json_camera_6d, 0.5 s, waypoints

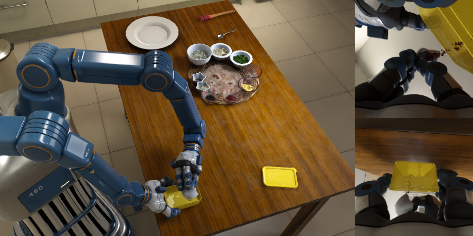R -21 275 1137, 68 26 68, -30 -75 59, 70, tips 0 -46 116, 15 46 118, -15 47 118. L 30 220 1091, -16 82 -55, 58 53 62, 0, tips 0 8 116, 16 -5 118, -15 -6 119. Camera 1851, 1 -62 -79
{"right": {"position": [-0.021, 0.275, 1.137], "rotation": [-0.667, 0.605, 0.435, -0.300, -0.752, 0.587], "gripper": 0.070, "thumb": [0.000, -0.046, 0.116], "index": [0.015, 0.046, 0.118], "middle": [-0.015, 0.047, 0.118]}, "left": {"position": [0.030, 0.220, 1.091], "rotation": [-0.797, 0.225, 0.561, 0.583, 0.529, 0.617], "gripper": 0.000, "thumb": [0.000, 0.008, 0.116], "index": [0.016, -0.005, 0.118], "middle": [-0.015, -0.006, 0.119]}}

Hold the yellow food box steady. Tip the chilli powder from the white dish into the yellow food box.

{"right": {"position": [-0.021, 0.275, 1.137], "rotation": [-0.667, 0.605, 0.435, -0.300, -0.752, 0.587], "gripper": 0.055, "thumb": [0.000, -0.039, 0.115], "index": [0.015, 0.042, 0.117], "middle": [-0.015, 0.041, 0.117]}, "left": {"position": [0.033, 0.200, 1.088], "rotation": [-0.843, 0.334, 0.423, 0.519, 0.714, 0.470], "gripper": 0.000, "thumb": [0.000, -0.002, 0.109], "index": [0.011, 0.004, 0.113], "middle": [-0.012, 0.005, 0.113]}}
